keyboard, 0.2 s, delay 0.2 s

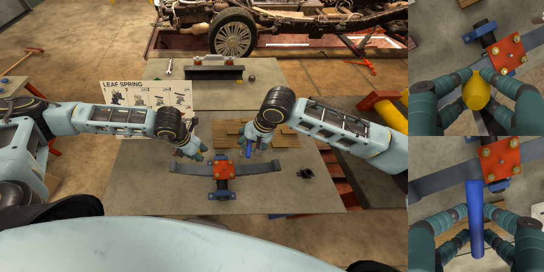R 166 486 277, -3 99 10, -96 -6 26, 11, tips 19 -14 130, 19 13 131, -19 15 130, -19 -13 130. L -28 524 255, 29 95 8, 87 -23 -44, 6, tips 18 11 130, 19 -11 129, -19 -11 130, -19 11 129. Base. Head 12 57. Camera 774, 0 84 54, 100 0 0

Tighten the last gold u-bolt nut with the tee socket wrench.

R> d46 f13 w6 e10 x11 L> d27 f12 s5 k1 e4 j6 x6
